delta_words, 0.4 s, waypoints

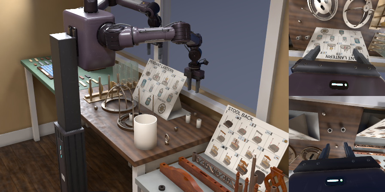R 277 759 1941, 0 100 0, 68 0 -74, 46. L 61 628 2188, 0 100 0, -54 0 84, 110. Base. Camera 990, 0 38 92, 100 0 0

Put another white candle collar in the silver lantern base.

R left 16 down 153 away 44 cw 2 L away 1 tipaway 0 B500500500
